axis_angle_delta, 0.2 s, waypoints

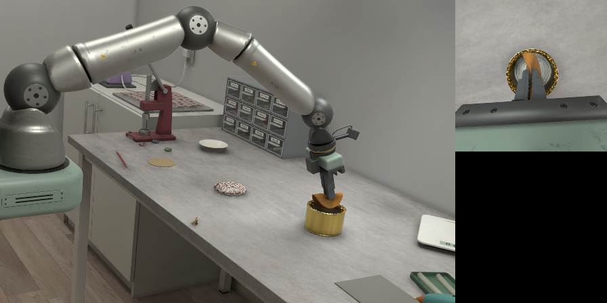R 736 -233 100, 32 -7 -94, -20 -98 0, 3. Base. Camera -359 -1288 610, 56 78 -28, 83 -55 12

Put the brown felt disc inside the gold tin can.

position: 0.1 -0.1 -2.7; rotation: -0.72 -0.69 0.00 0.5; gripper: 0.3
base: 0.0 0.0 0.0
